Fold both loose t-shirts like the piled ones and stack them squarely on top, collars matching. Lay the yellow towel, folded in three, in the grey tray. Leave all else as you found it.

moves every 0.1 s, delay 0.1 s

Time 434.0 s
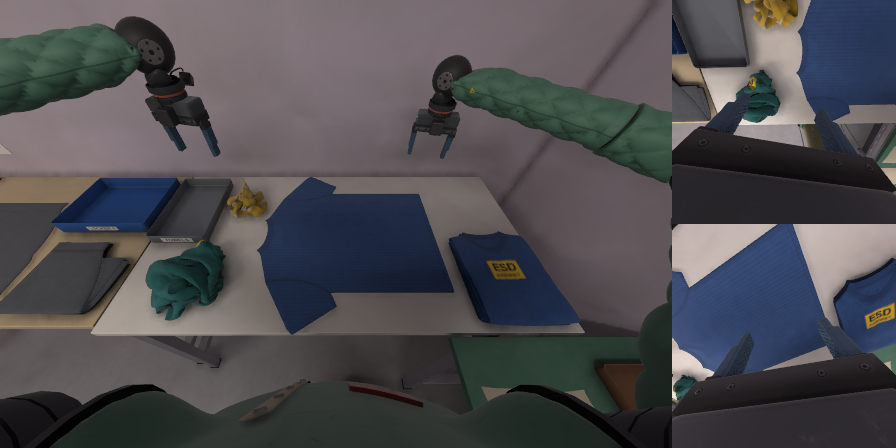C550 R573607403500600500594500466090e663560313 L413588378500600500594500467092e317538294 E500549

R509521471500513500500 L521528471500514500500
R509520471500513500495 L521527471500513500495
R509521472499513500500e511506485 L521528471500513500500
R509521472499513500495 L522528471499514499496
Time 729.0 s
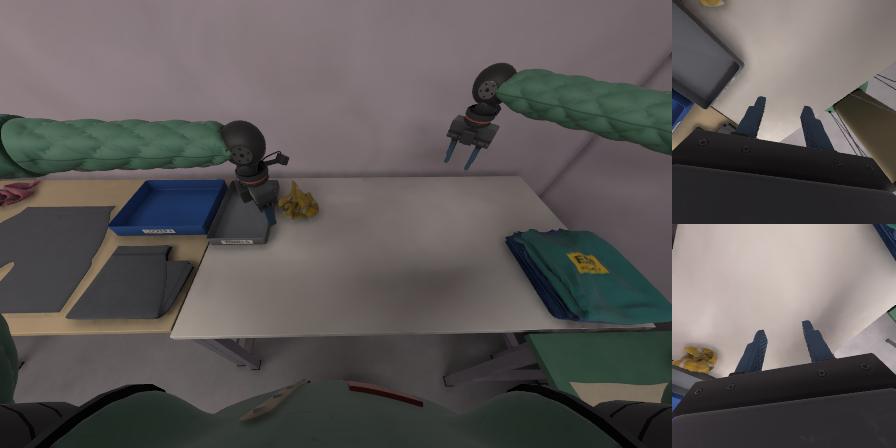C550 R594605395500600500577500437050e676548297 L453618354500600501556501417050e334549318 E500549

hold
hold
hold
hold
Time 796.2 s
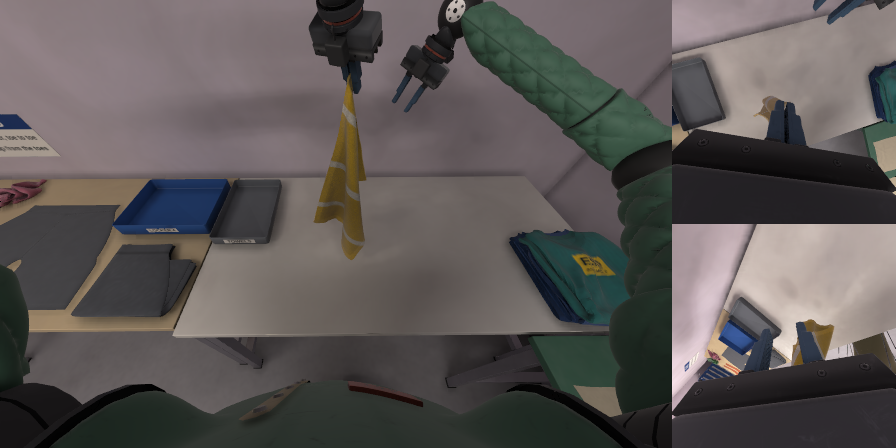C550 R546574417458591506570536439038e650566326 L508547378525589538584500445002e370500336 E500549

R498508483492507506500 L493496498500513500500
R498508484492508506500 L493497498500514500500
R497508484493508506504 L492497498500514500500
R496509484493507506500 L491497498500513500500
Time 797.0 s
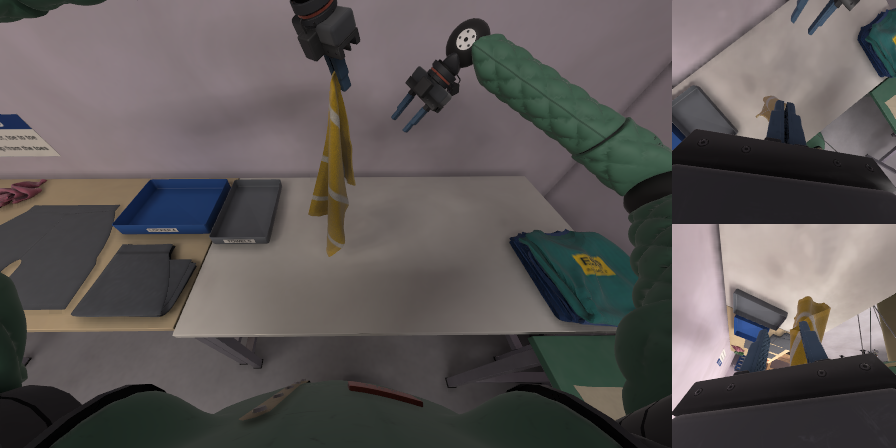C550 R545580407446584499553533422042e656573319 L504545378535589529563500422002e362508334 E500549

hold
hold
hold
hold
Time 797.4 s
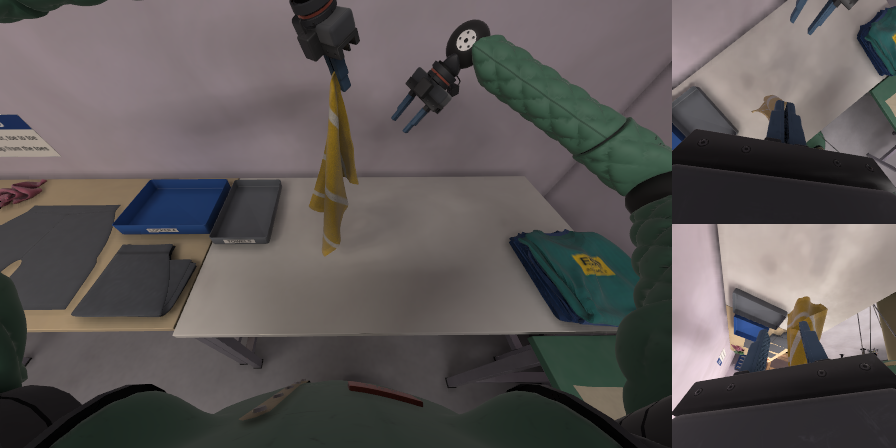C550 R545580407446584498553533422042e656573319 L504546378535589529563500422002e362508334 E500549

R498498498 L498499498
hold
R498498498
hold
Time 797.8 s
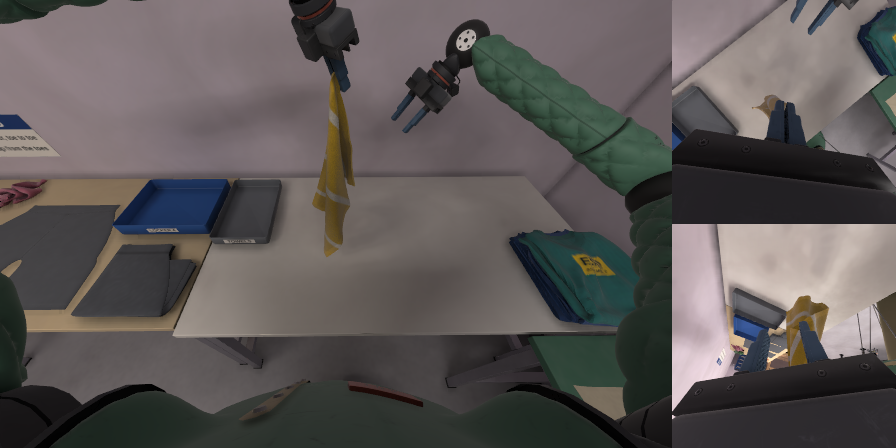C550 R545580407446584498553533422042e656573319 L503546378535589529563500422002e362508334 E500549

hold
hold
R499498498500501501503 L498498498500502500500
R499502494497504503500 L496497498500506500500
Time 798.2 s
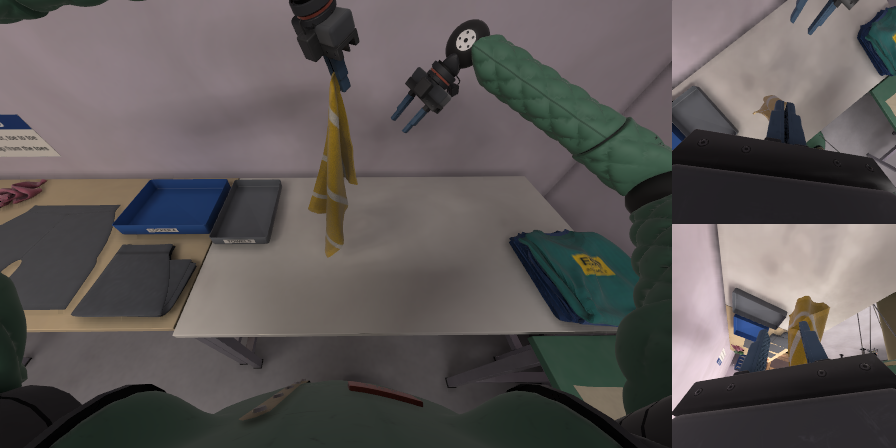C550 R545580407446584499553533422042e656573318 L504546378535589529563500422002e362508334 E500549

R499506489494506505504 L494496499500511499500
R498508486493507506500 L493496499500513499500
R497507485493508506500 L492497498500513500500
R497508484493508506500 L491497497500514500500
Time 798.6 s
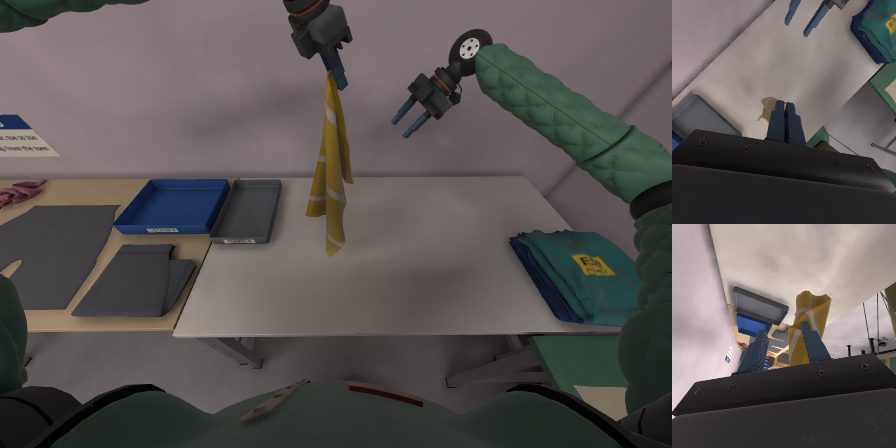C550 R545584402439579497542529414046e659577314 L501545378540589522549500413002e358513334 E500549

R497508484493507506504 L491497497500514500500
R497508484493507506500 L491498497500514500500e496513502
R498507485493508506500 L492497498500513500500
R498508484493508506500 L492497498500513500500
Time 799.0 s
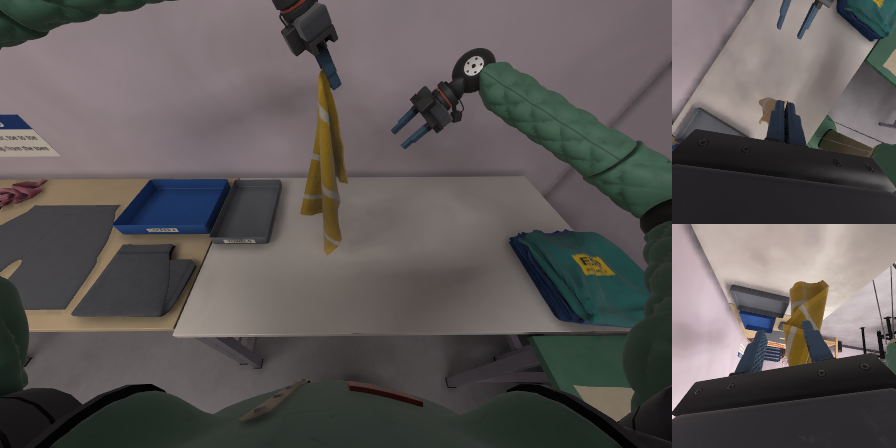C550 R544588396431573497530524407050e664581307 L498545378543589514531500405002e355517333 E500549

R497508485493507506504 L492497497500513500500
R497508485492507506500 L491497497500513500500
R497507485492507506500 L491497498500514500500
R498508485493508506500 L491497498500514500500
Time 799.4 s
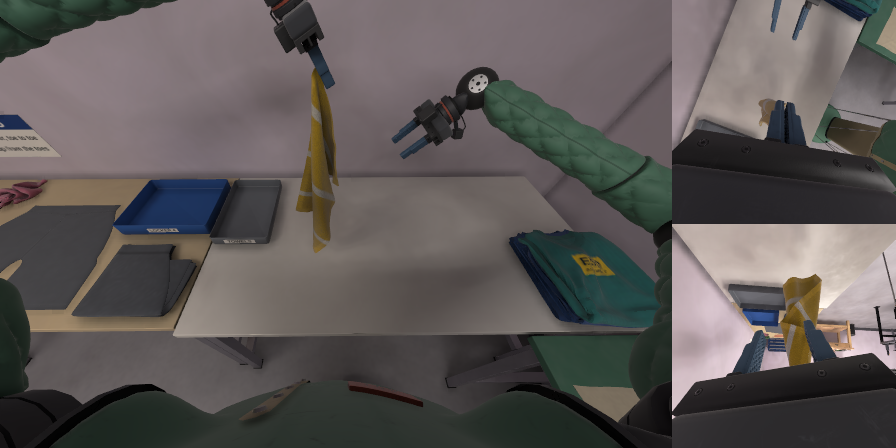C550 R543591391426567497519517403054e667584301 L495544377545589507515500401002e353522333 E500549

R498508485493508506504 L491497497500514500500e501511504
R497508485493507506500e506506488 L491497497500514500500e501509503
R498507485493507506500 L490497497500513500500
R497507485492508507500 L490497498500513500500
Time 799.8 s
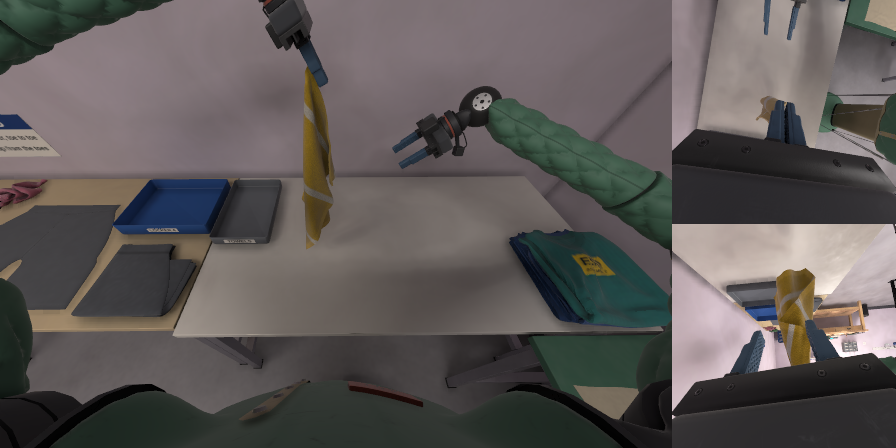C550 R542595385419559499506507400058e671585294 L492543377545589497492500400002e352524333 E500549

R498508487493507506500 L491497498500512500500
R498505491496504504500 L494498498500508500500
R499500496499502501503
L498499499500501500500
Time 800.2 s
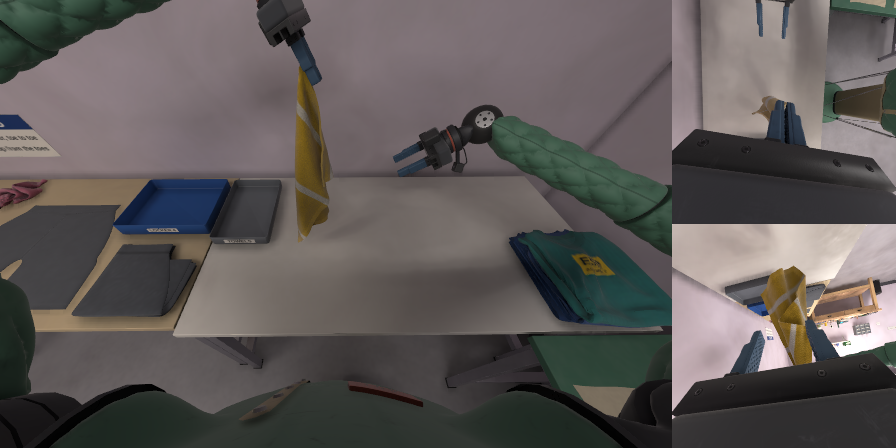C550 R542598381416554501499500400058e674586289 L489543377545589491481500402002e352527334 E500549

R499498499
hold
hold
hold
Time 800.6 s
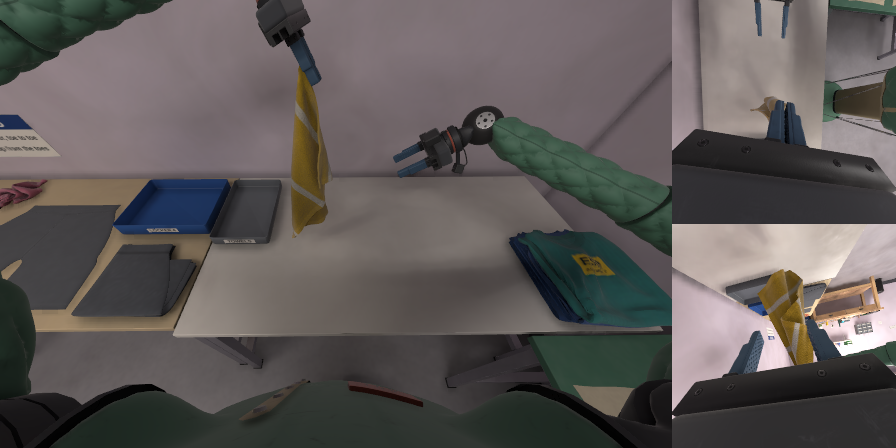C550 R542598381416554502498500400061e674586289 L489543377545589491481500402002e352527334 E500549

hold
hold
hold
hold
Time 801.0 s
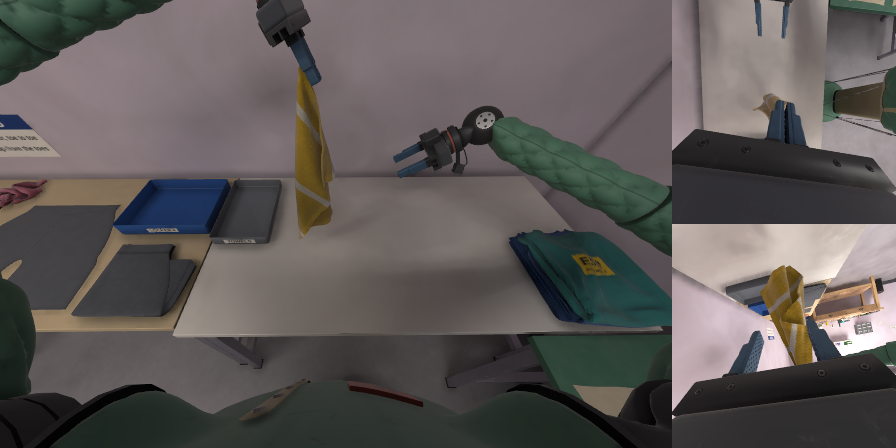C550 R542598381416554502498500400061e674586289 L489543377545589491481500402002e352527334 E500549

hold
hold
hold
hold
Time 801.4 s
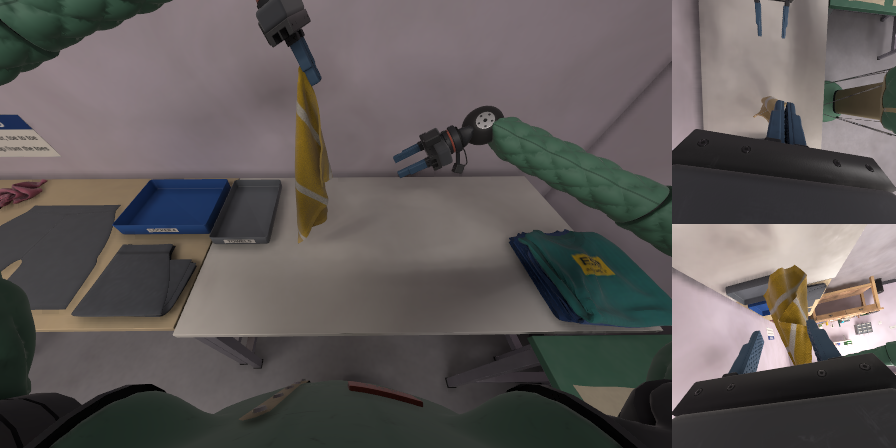C550 R542598381416554502498500400061e674586289 L489543377545589491481500402002e352527334 E500549

hold
hold
hold
hold
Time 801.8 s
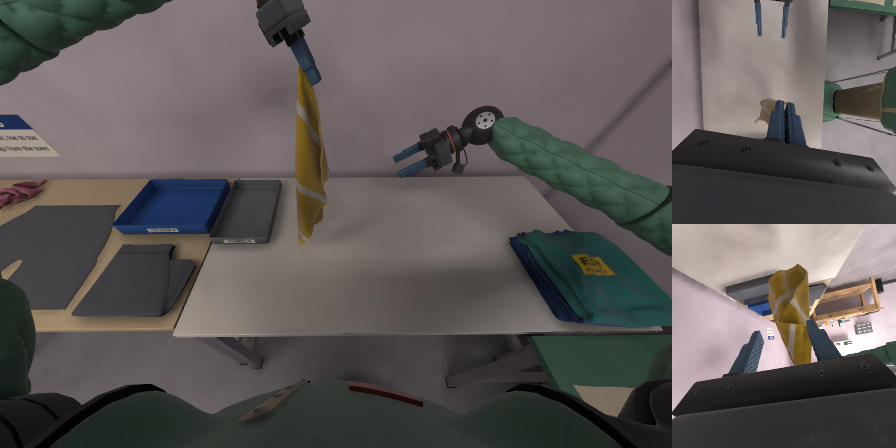C550 R542598381416554502498500400061e674586289 L489543377545589491481500402002e352527334 E500549

hold
hold
hold
hold
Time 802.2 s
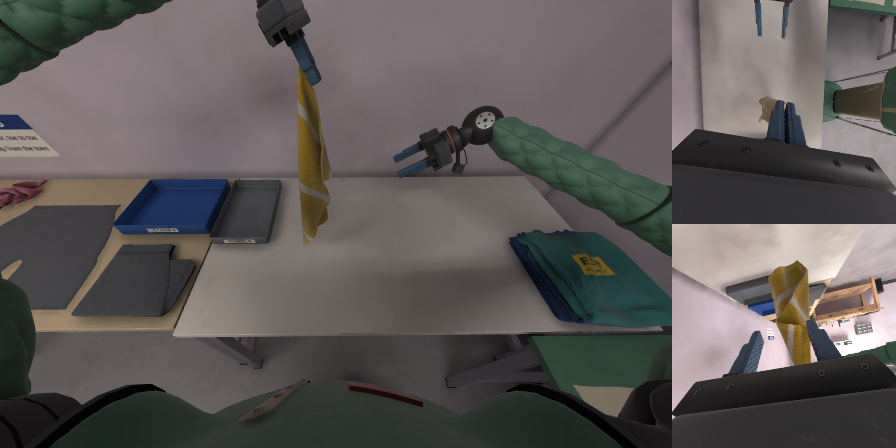C550 R542598381416554502498500400061e674586289 L489543377545589491481500402002e352527334 E500549

hold
hold
hold
hold
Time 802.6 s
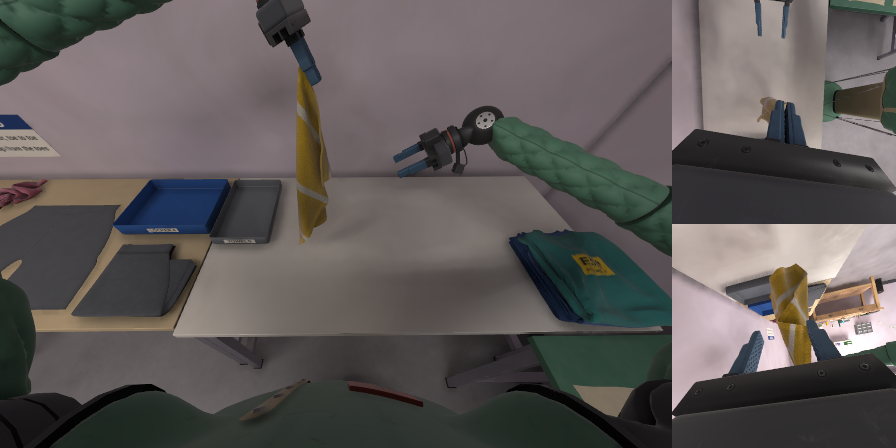C550 R542598381416554502498500400061e674586289 L489543377545589491481500402002e352527334 E500549

hold
hold
hold
hold
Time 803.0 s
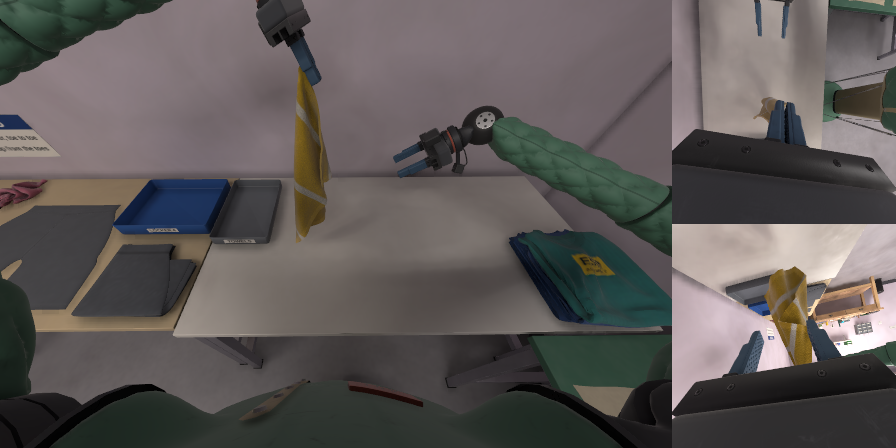C550 R542598381416554502498500400061e674586289 L489543377545589491481500402002e352527334 E500549

hold
hold
hold
hold
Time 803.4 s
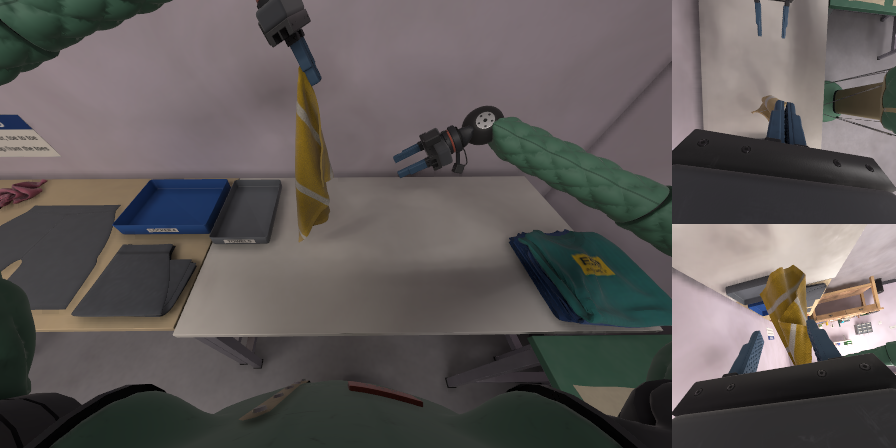C550 R542598381416554502498500400061e674586289 L489543377545589491481500402002e352527334 E500549

hold
hold
hold
hold
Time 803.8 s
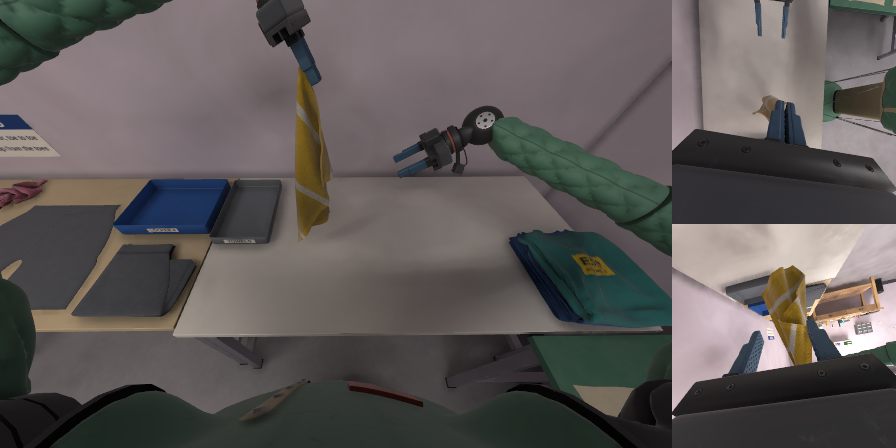C550 R542598381416554502498500400061e674586289 L489543377545589491481500402002e352527334 E500549

hold
hold
hold
hold
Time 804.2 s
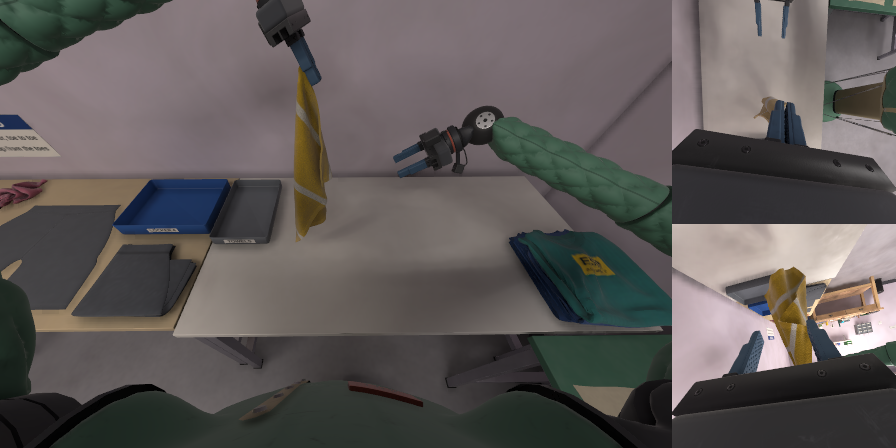C550 R542598381416554502498500400061e674586289 L489543377545589491481500402002e352527334 E500549

hold
hold
hold
hold
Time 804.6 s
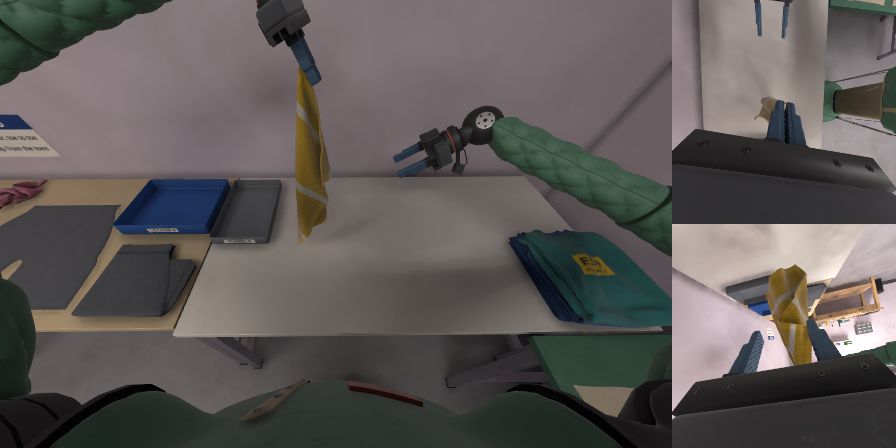C550 R542598381416554502498500400061e674586289 L489543377545589491481500402002e352527334 E500549

hold
hold
hold
hold
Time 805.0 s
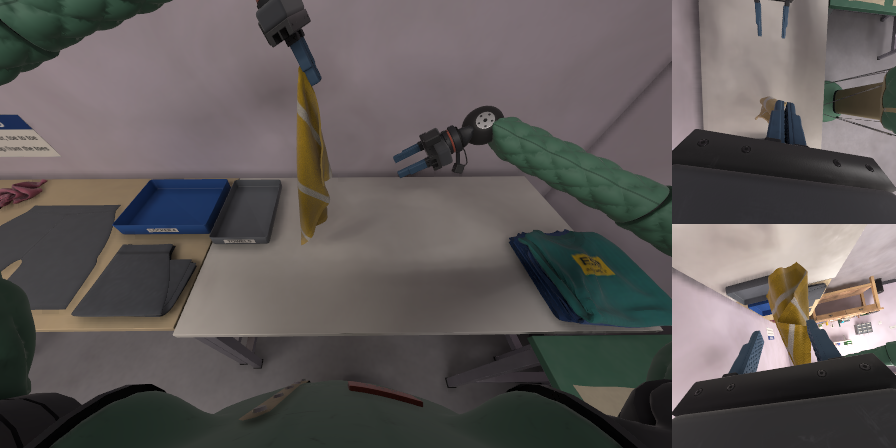C550 R542598381416554502498500400061e674586289 L489543377545589491481500402002e352527334 E500549

hold
hold
hold
hold
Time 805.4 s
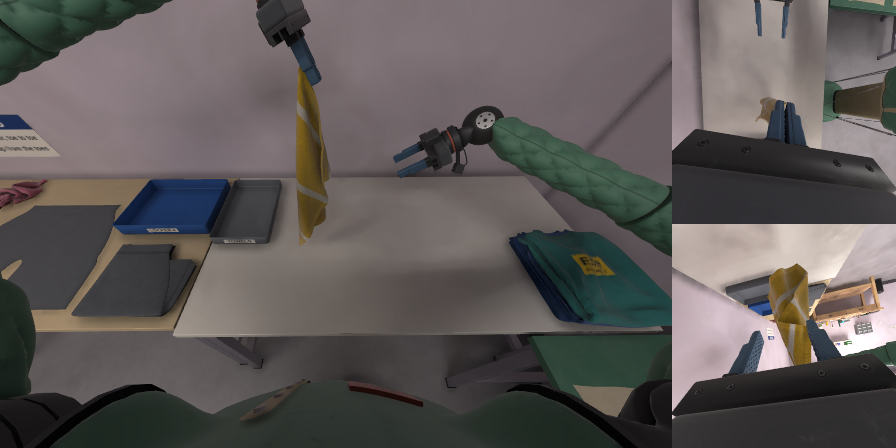C550 R542598381416554502498500400061e674586289 L489543377545589491481500402002e352527334 E500549

hold
hold
hold
hold
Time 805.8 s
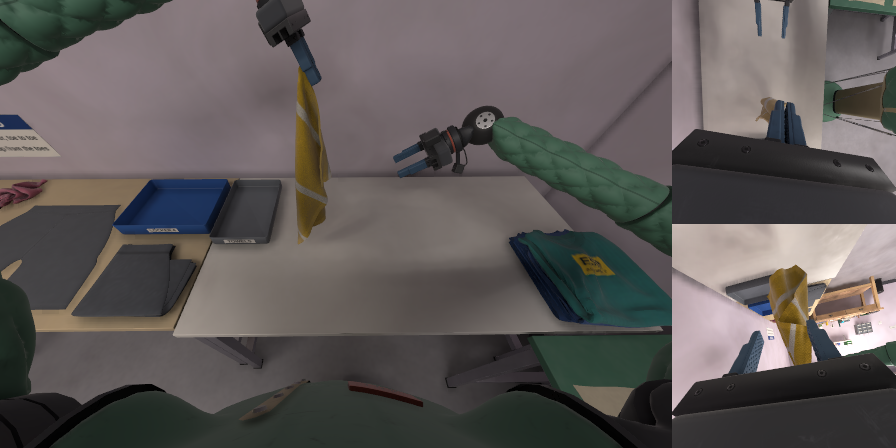C550 R542598381416554502498500400061e674586289 L489543377545589491481500402002e352527334 E500549

hold
hold
hold
hold
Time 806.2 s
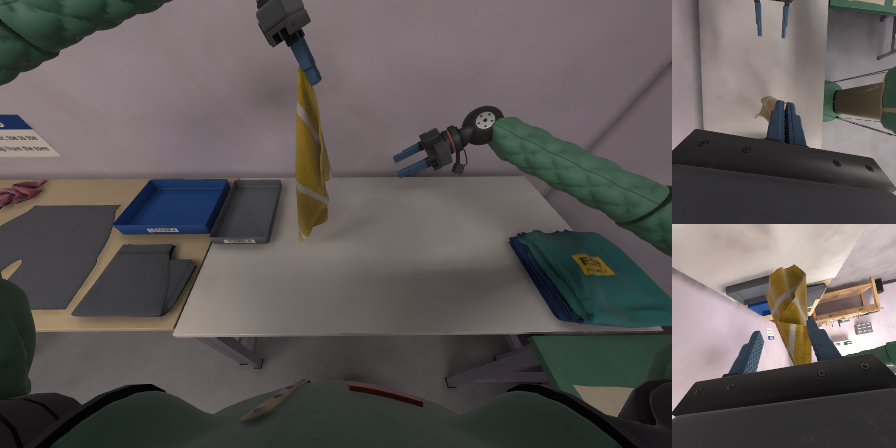C550 R542598381416554502498500400061e674586289 L489543377545589491481500402002e352527334 E500549

hold
hold
hold
hold
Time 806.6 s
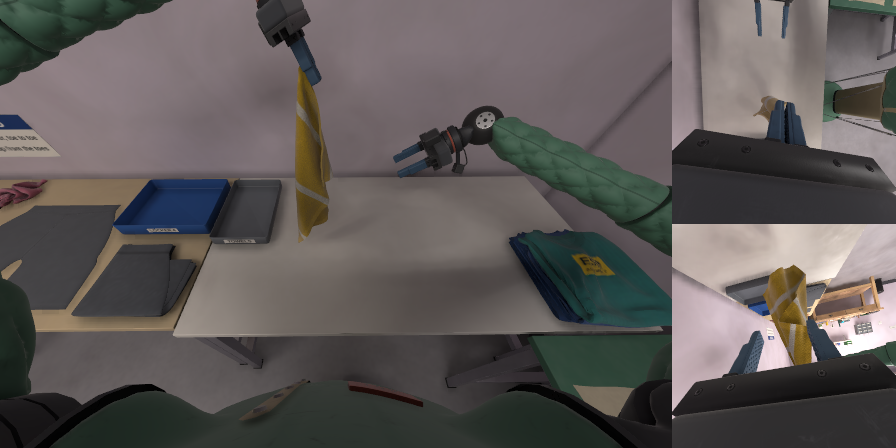C550 R542598381416554502498500400061e674586289 L489543377545589491481500402002e352527334 E500549

hold
hold
hold
R498498499500500500497 L499498498500499500500
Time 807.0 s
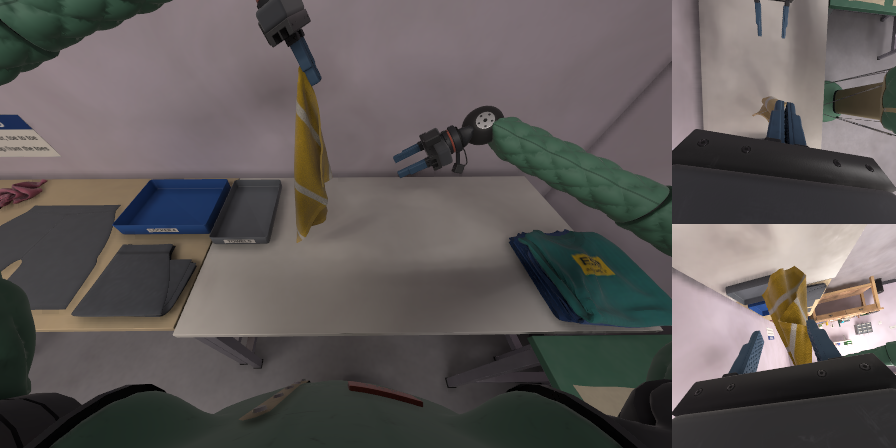C550 R542598381416554502498500400061e674586289 L489543377545589491481500402002e352527334 E500549

R496497498 L499498498500495500500
R493496498 L500499499501490500500
R492496498500500501500 L500499499501487500500
R491496498 L500498498500487500500e499493497
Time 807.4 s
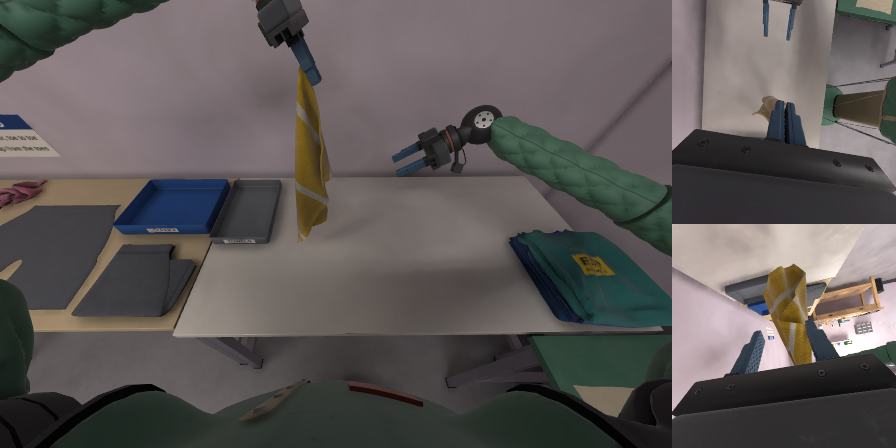C550 R540597381415553502498500400058e673587290 L490543377545589498496500400002e351525333 E500549

R492496498 L499498499500487500500
R492496498500499501500 L500498499500487500500
R491496499 L500498499500486500500
R491496499500500501497 L499498499500486500500
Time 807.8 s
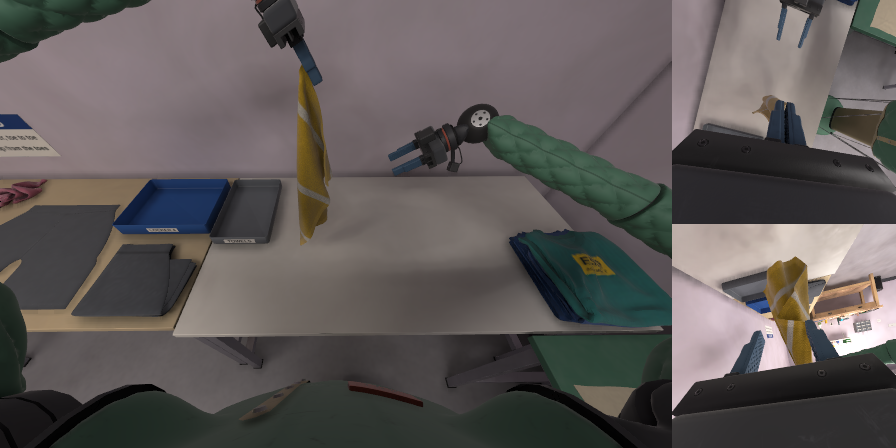C550 R537595381415552501499500400058e672587292 L490542377545589507515500401002e350521331 E500549

R491496499 L498499500500486500500
R492496498 L499499499500486500500
R492495498500500501500 L499498499501486500500
R492495498 L499497499501487500500e502492499
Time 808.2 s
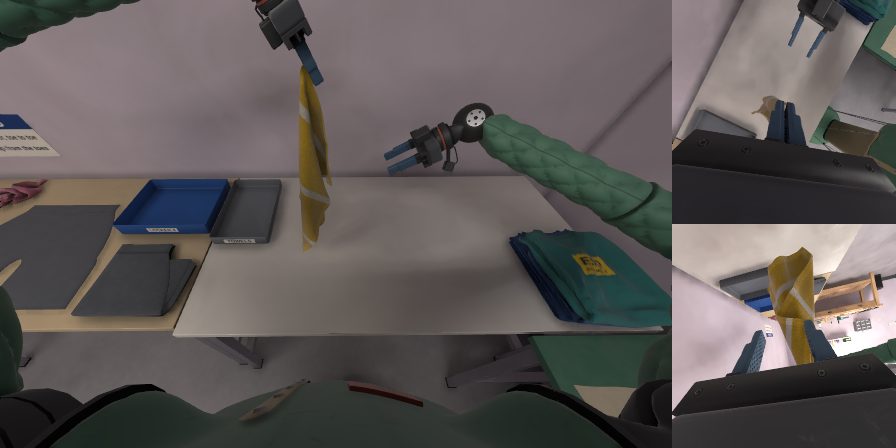C550 R534594381414551501499500400055e671588294 L490542378542589516534501406002e350518329 E500549

R491496498 L499498499500487499500
R491496498 L499499498500486500500
R491496499500500501500 L498499499500486500500
R492496499500500501497 L499498499500486500500
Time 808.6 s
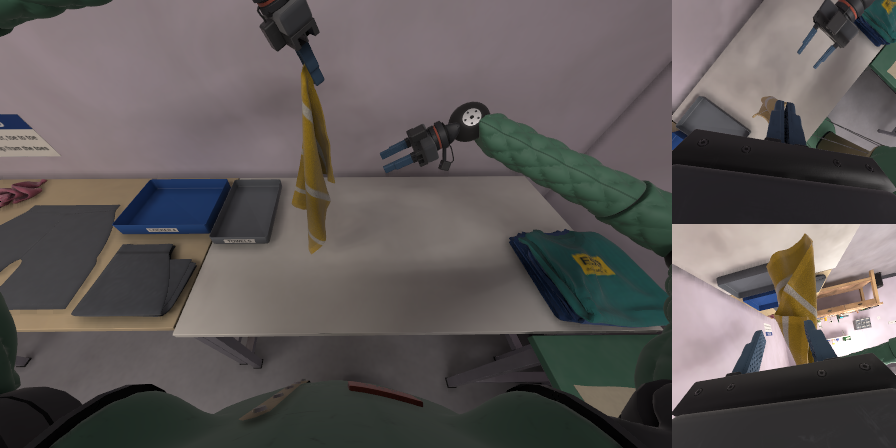C550 R530593381414550501499500400055e669589296 L490542378539589523551500414002e350514328 E500549

R492496498500500501500 L499498499500486500500
R492495498 L499498499500487500500e505491501
R492496498 L498499498500487500500
R491496499500500501500 L498498498501486500500
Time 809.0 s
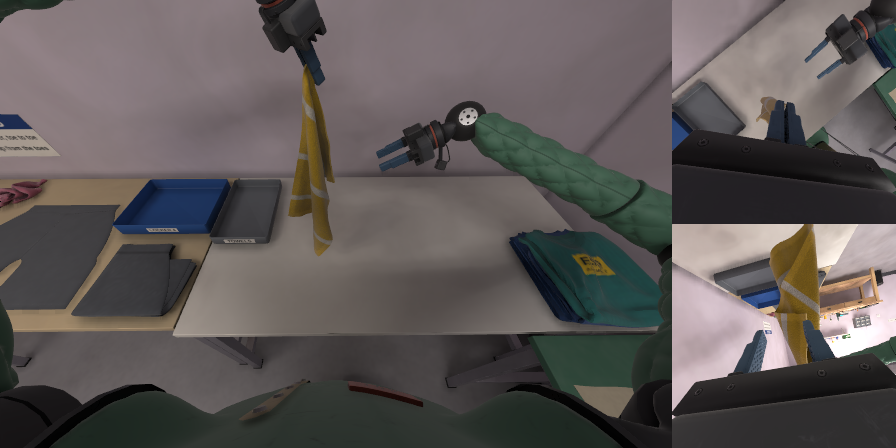C550 R528592381413550501499500400052e668589298 L490543378534589530567500426002e351510327 E500549

R491496499 L499498498500486500500
R492496499 L499498499500486500500
R492496498500500501497 L498499499500487500500
R492496498 L498499499500487500500
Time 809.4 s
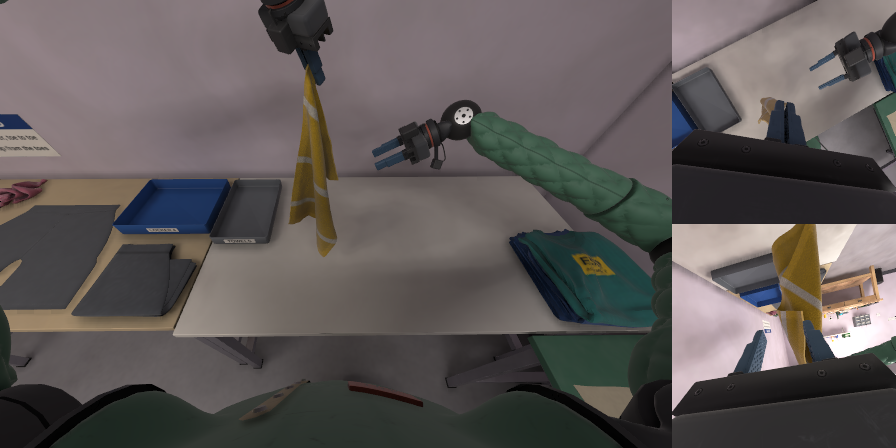C550 R524591381412548501499500400049e667590300 L490542378527589536580500440002e353506327 E500549

R491495498 L498499498500486500500e508491503
R491495498 L498498498500486500500
R491496498500500501500 L498498498501486500500
R492496498 L498499498500486500500
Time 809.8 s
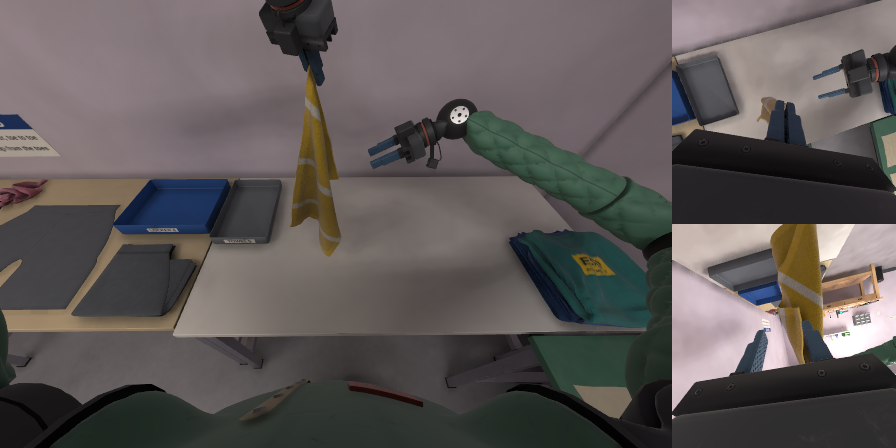C550 R522590381412548501499500400049e665590302 L490543378520589541589500455002e356502327 E500549

R492496499 L498498498500486500500
R492496499501500501497 L498498498500487500500
R491496499 L498498498500487500500
R491496498 L498499498500486500500e511491504
